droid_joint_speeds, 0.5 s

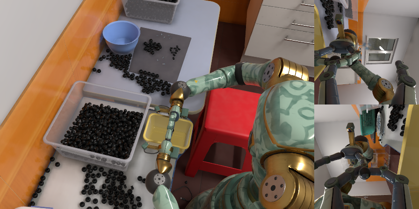R joints 23 46 -33 114 -48 51 -82, 337 -36 838, 0 100 0, 0 0 -100, 5, tips 0 -9 90, 0 7 84. L joints 40 42 -52 118 139 -32 96, 337 -38 886, 0 -99 14, 0 14 99, 83, tips 0 50 96, 0 -46 98. Torso joints 251. Camera 290 451 1604, 11 -60 -79, -97 -22 3

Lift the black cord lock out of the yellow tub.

[0.01, 0.00, -0.01, 0.01, -0.01, -0.01, 0.01, 1.00, 0.000, 0.000, 0.000, 0.000, 0.000, 0.000, -0.03, -0.04, 0.02, -0.01, 0.01, 0.00, -0.03, 0.00, 0.000, 0.000, 0.000, 0.000, -0.007, -0.005, 0.000]
